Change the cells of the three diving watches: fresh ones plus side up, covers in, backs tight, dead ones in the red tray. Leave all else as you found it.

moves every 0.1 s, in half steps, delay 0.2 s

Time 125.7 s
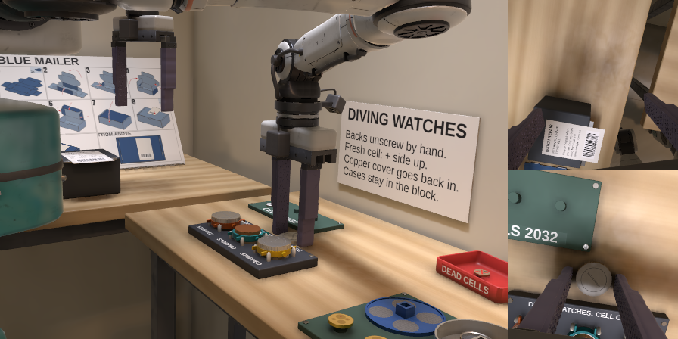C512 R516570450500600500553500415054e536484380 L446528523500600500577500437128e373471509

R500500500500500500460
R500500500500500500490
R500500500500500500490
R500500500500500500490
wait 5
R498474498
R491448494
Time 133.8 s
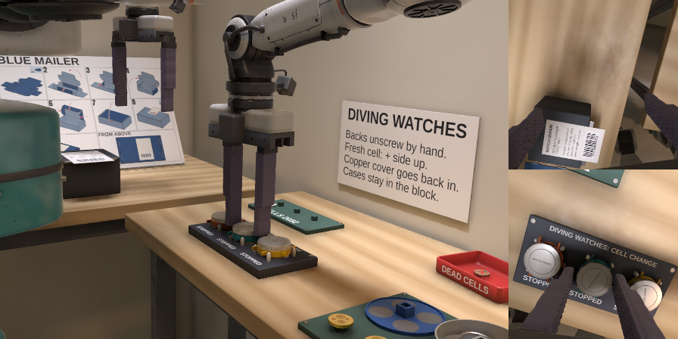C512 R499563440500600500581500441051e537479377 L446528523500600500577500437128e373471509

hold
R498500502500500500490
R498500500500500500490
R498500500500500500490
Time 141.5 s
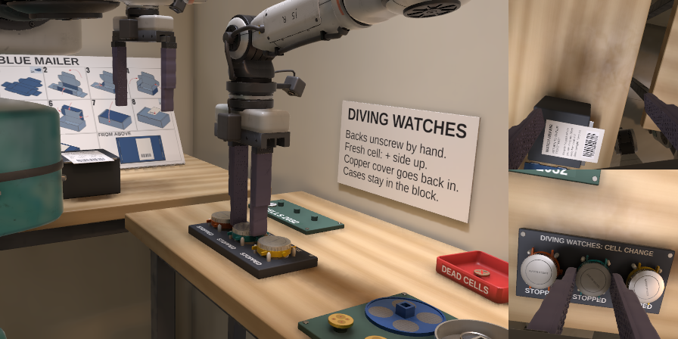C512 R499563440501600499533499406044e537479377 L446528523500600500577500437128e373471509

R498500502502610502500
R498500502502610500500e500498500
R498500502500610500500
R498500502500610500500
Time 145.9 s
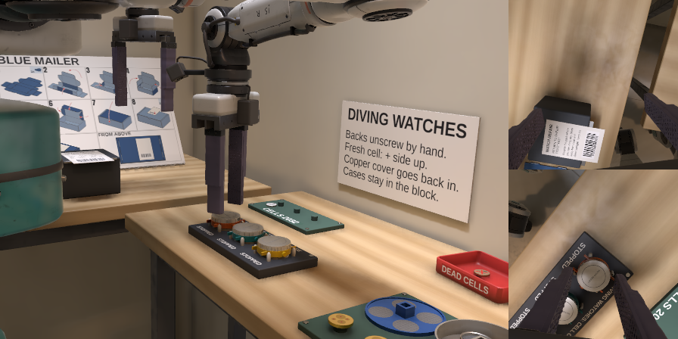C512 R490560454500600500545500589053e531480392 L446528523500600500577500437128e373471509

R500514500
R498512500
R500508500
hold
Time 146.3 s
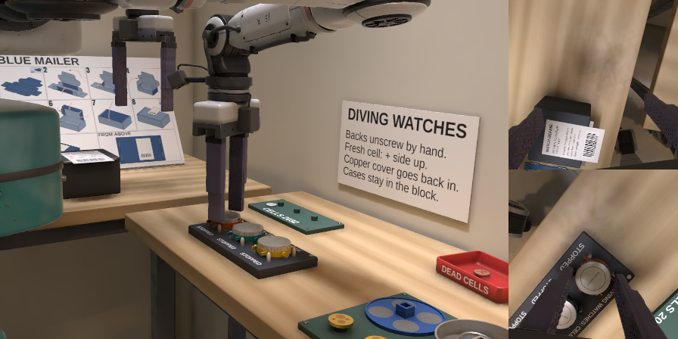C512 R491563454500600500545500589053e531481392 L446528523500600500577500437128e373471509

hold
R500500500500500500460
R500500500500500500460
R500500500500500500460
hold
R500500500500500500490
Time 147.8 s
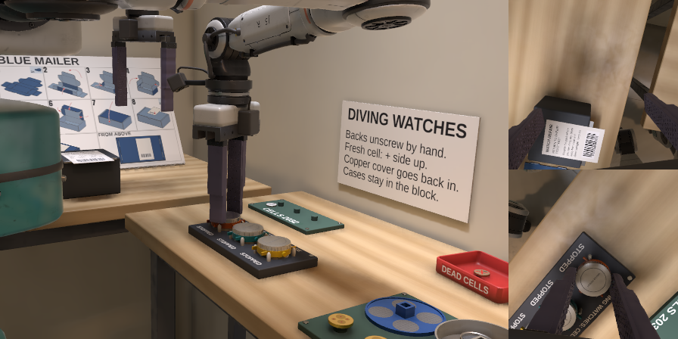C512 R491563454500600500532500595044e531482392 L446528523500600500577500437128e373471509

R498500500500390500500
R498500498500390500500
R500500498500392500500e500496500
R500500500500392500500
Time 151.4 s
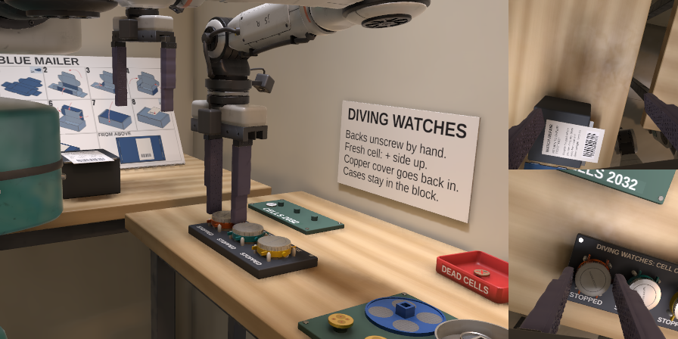C512 R491563454500600500549500413051e531481392 L446528523500600500577500437128e373471509

R500500500500598500500
R500500500500598500500
R500500500500600500500
R500500500502600500500e500494498
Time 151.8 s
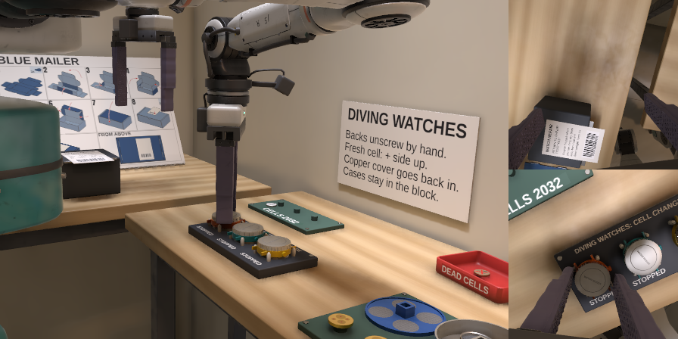C512 R491563454500600500476500403051e531481393 L446528523500600500578500437128e373471509

R500500500502600500500
R500500500500600500500
R500500500500600500500
R500500500500600500500
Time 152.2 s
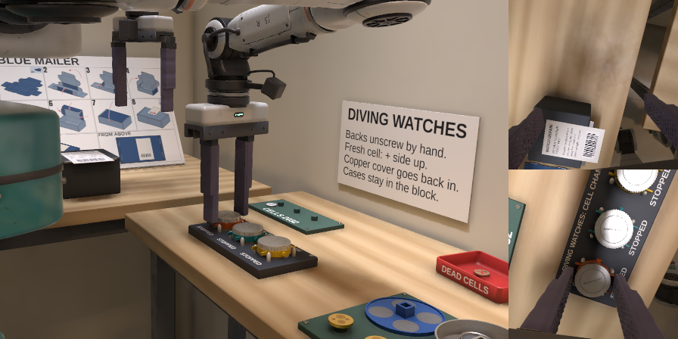C512 R491563454500600500415500447051e531481392 L446528523500600500577500437128e373471509

R500500500500600500500
R500500500500600500500
R500500500500592500460
R500500500500556500460
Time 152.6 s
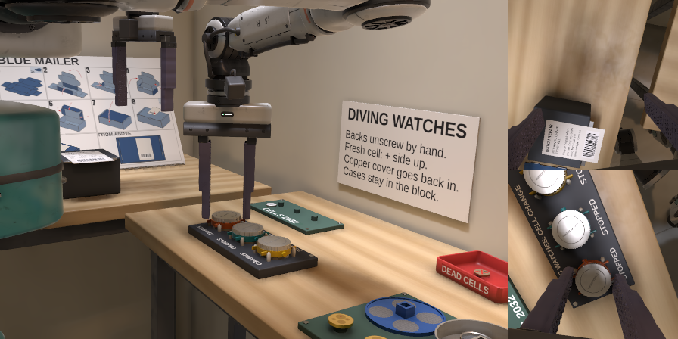C512 R491563454500600500402500520051e531482392 L446528523500600500577500437128e373471509

R500500500500520500460
hold
R500500500500500500460
R500500500500498500490
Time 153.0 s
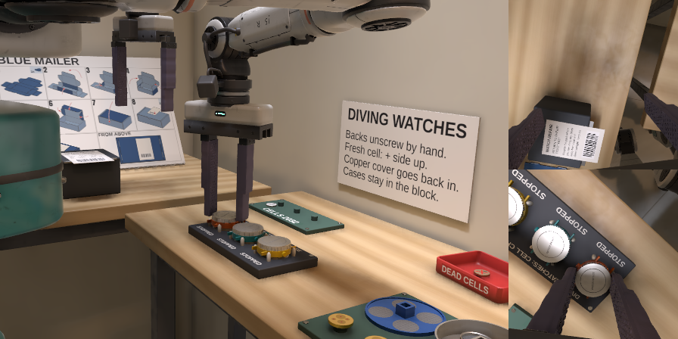C512 R491563454500600500411500545044e531482392 L446528523500600500577500437128e373471509

R500500500500498500490
R500500500500500500490
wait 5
R500500500500458500500e500492500
R500500500500416500500
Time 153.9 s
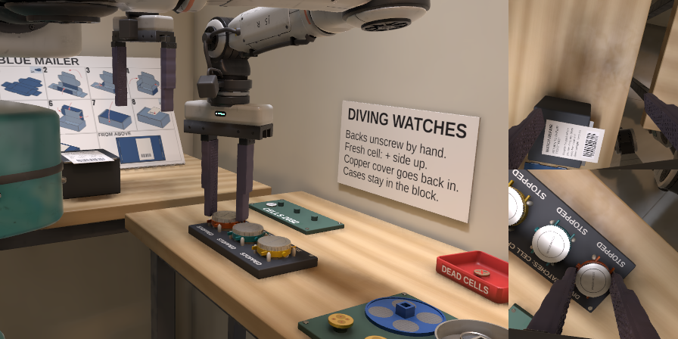C512 R491563454500600500410500544044e531482392 L446528523500600500577500437128e373471509

R500500500500400500500
R500500500500400500500
R500500500500400500500
R500500500500400500500
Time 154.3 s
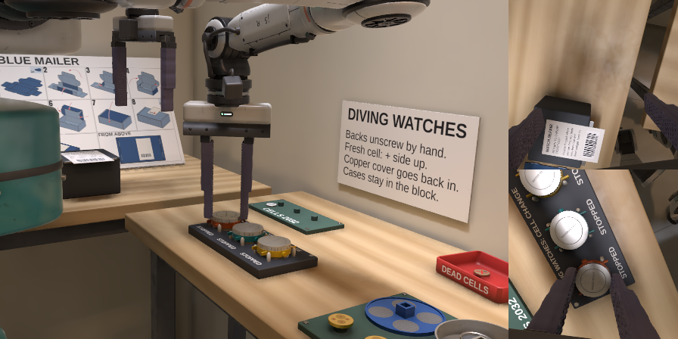C512 R491563454500600500401500486044e531481392 L446528523500600500578500437128e373471509

R500500500500400500500
R500500500500400500500e500496500
R500500500500400500500
R500502500500400500500
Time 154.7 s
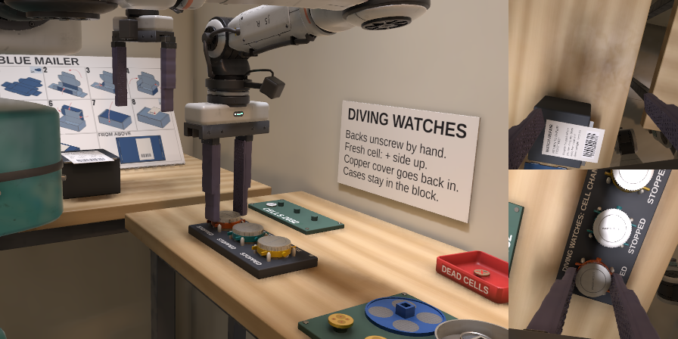C512 R491563454500600500438500421044e531481392 L446528523500600500577500437128e373471509

R500502500498400500500
R498502498498400500500
R498502498500400500500
R500502498500400500500
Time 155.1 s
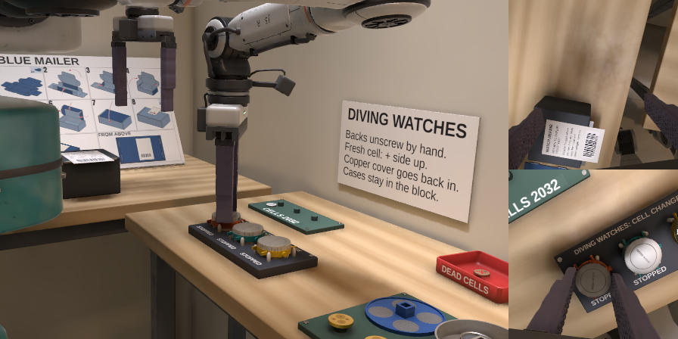C512 R491563454500600500510500400044e531481393 L446528523500600500578500437128e373471509

R500502498498400500500e497492504
R500502498498402500500
R500502498498400500500
R500502498500400500500
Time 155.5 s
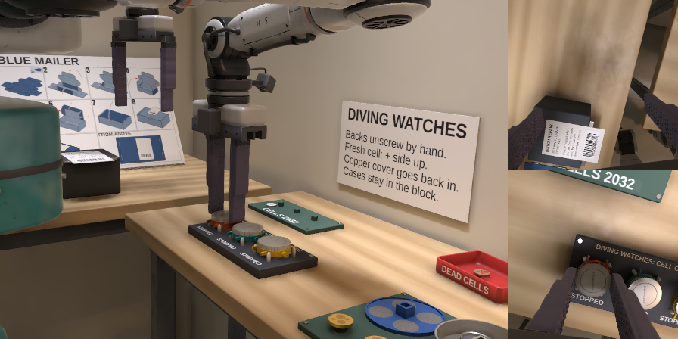C512 R491563454500600500576500435044e531480392 L446529523500600500578500437128e373471509

R500502498500400500500
R500502498498408498510
R500502498498442498507
hold
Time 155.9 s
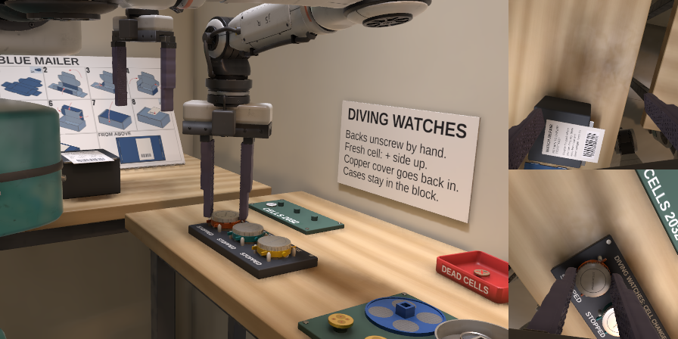C512 R490563454500600501600500504044e531481392 L446528523500600500577500437128e373471509

hold
hold
R502500502500500500500
R500498502500506500500
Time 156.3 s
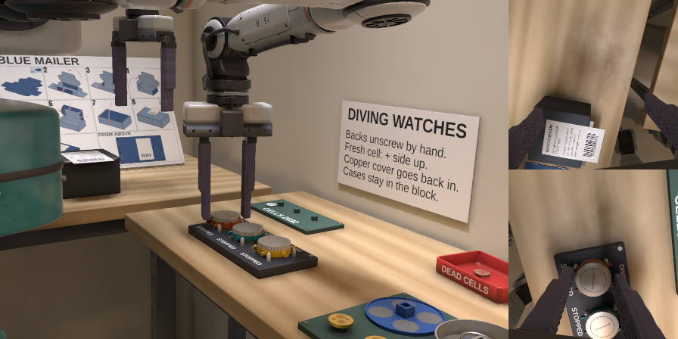C512 R491563454500600500598500521051e531481392 L446528523500600500577500437128e373471509

R500498500500542500500
R500500500500580500500e500496500
R500500500500598500500
R500500500502600500500
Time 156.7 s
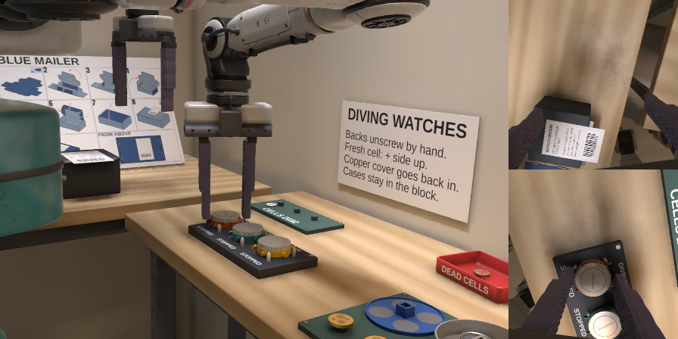C512 R491563454500600500600500499051e531481393 L446528523500600500577500437128e373471509

R500500500502600500500
R500500500500600500500
R500500500500600500500e500498500
R500500500500600500500
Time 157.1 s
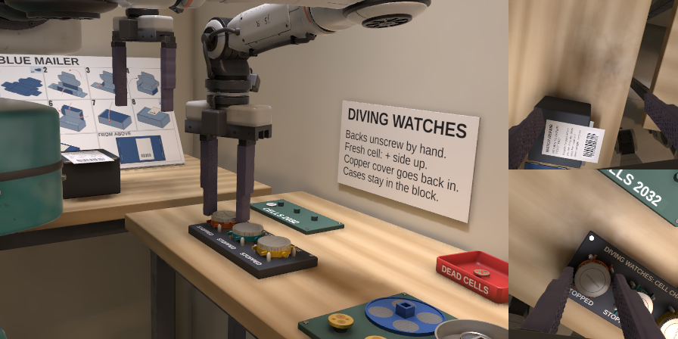C512 R491563454500600500572500430051e531481392 L446528523500600500577500437128e373471509

R500500500500600500500
R500500502500598500500
R500500502502598500500e500498500
R500500500502600500500
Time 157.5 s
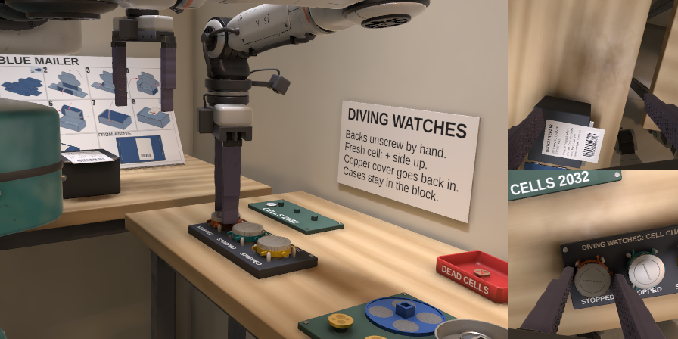C512 R491563454500600500503500400051e531481393 L446528523500600500577500437128e373471509

R502500498500600500500
R502500500500600500500
R500500502502600500500e500496500 Le500502500
R500500500502600500500
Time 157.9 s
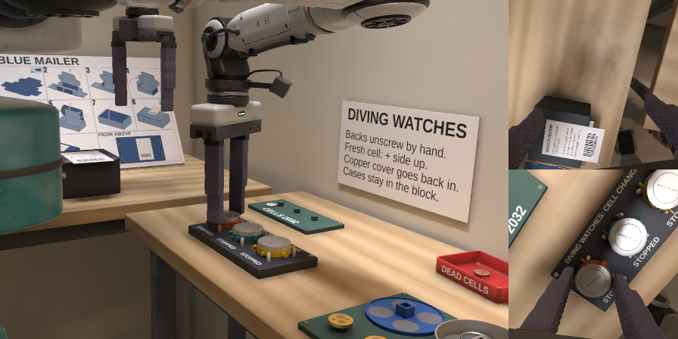C512 R491563454500600500434500425051e531482393 L446528523500600500577500437128e373471509

R500500498500600500500
R500500500500600500500
R500500500500598500500
R500500500500592500460
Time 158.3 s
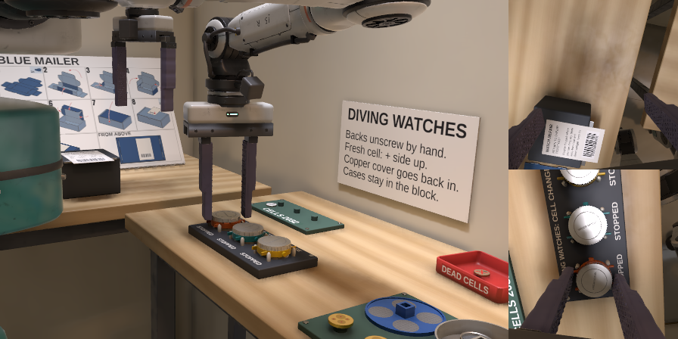C512 R491563454500600500400500492051e531481392 L446528523500600500578500437128e373471509

R500500500500558500460
R500500500500520500460
R500500500500502500460
R500500500500500500490
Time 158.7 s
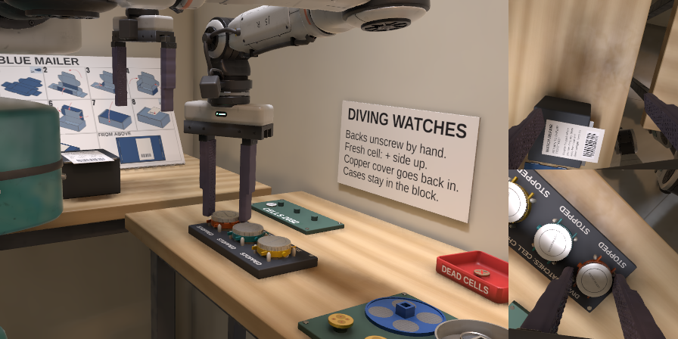C512 R491563454500600500410500544045e531482392 L446528523500600500578500437128e373471509

R500500500500500500490
R500500500500500500490
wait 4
R500500500500456500500e500492500 Le500502500
R500500500500414500500
R502500500500402500500
R502500498500402500500
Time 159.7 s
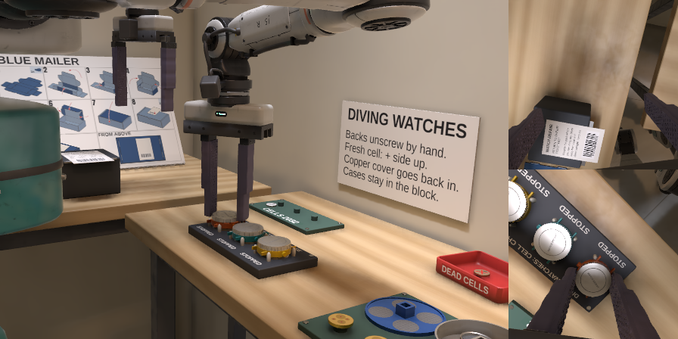C512 R491563454500600500403500523044e531481393 L446528523500600500577500437128e373471509

R502500498500400500500
R500500498500400500500
R500500498498400500500
R500500498498400498500e497496506
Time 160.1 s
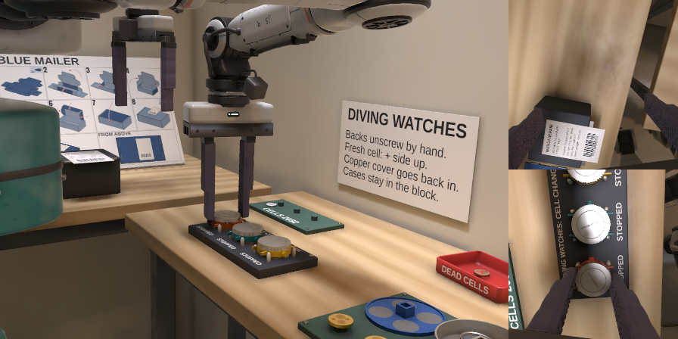C512 R491563454500600501413500450044e531482392 L446528523500600500578500437128e373471509

R502500498498400500500
R502500498500400500500
R502500498500400500500
R502500498498400498500
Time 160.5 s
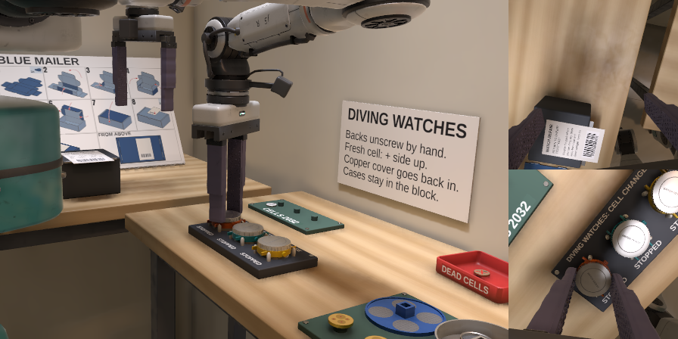C512 R491563454500600500472500404044e531481392 L446528523500600500577500437128e373471509

R502500498498400498500e497492504
R502500500498400500500
R502500500498402500500
R502500500500402498500
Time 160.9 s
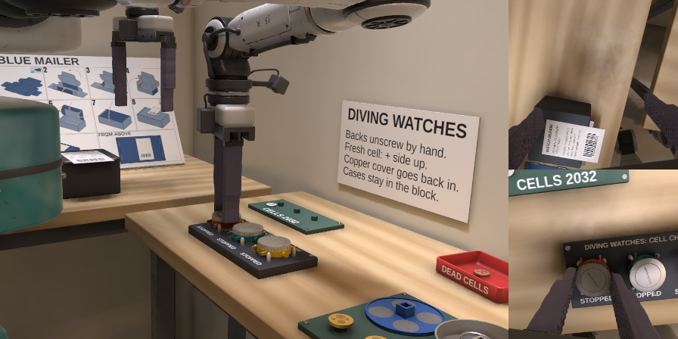C512 R491563454500600500546500411044e531481392 L446529523500600500578500437128e373472509

R502502500500400498500
R502502500500400500500
R502502500500400500500e500494500
R502500500500406498500
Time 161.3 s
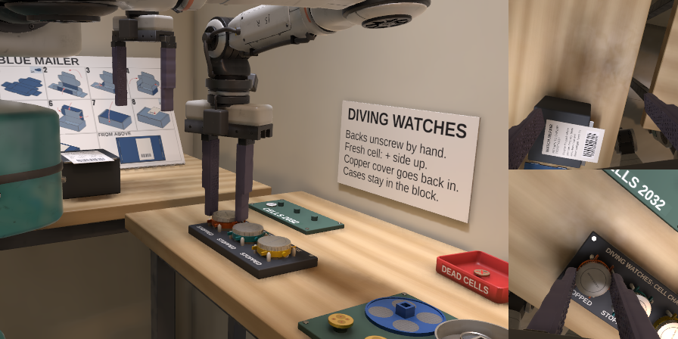C512 R491563454500600500594500467044e531481392 L446528523500600500577500437128e373472509

R500496500500442498500
R500488500
R500480500500498500500
R498478500
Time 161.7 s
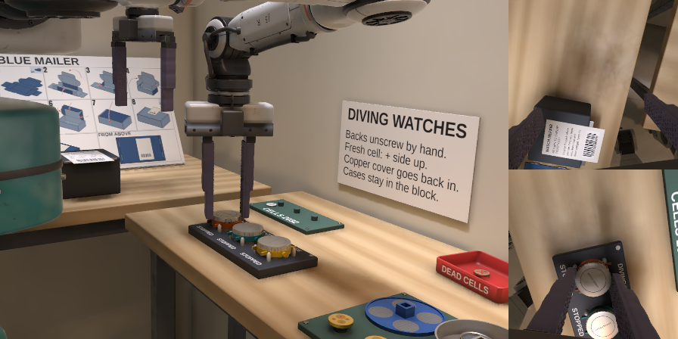C512 R491563454500600500598500520044e531480392 L446529523500600500577500437128e373471509

R498484500
R500492500
hold
hold
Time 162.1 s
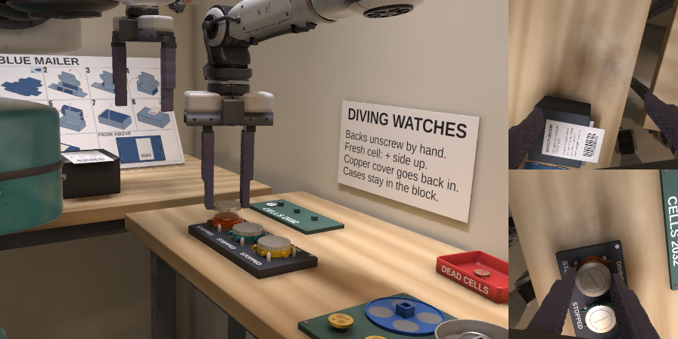C512 R491559454500600500598500521044e531478392 L446528523500600500577500437128e373471509

hold
R513496508500522500500
R528492517500548500500
R542496526500574500500
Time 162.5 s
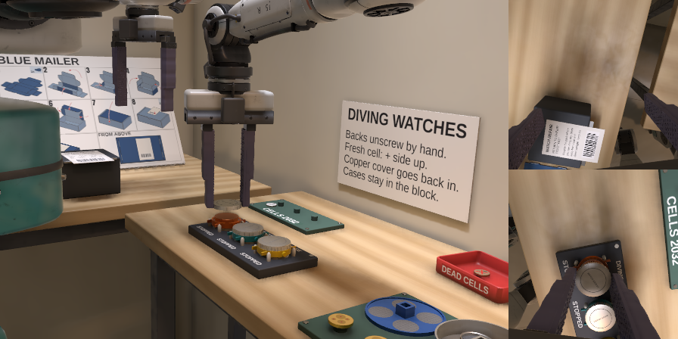C512 R492558455500600500599500514044e531478392 L446528523500600500577500437128e373471509

R553504531500594500500
R555516534500602500500
R551526533502600498500e494506511
R537536523502582498500e497512508
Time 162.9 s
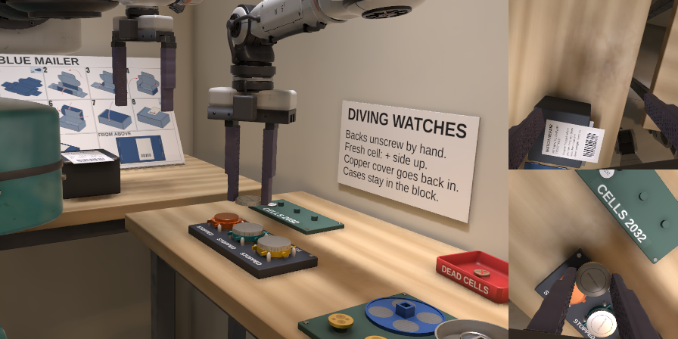C512 R503559461499600499586500450044e531480393 L446528523500600500577500437128e373471509

R520540514502560498500e497522504
R507538505502532498500e497518508
R502530500500510500500
R500516500
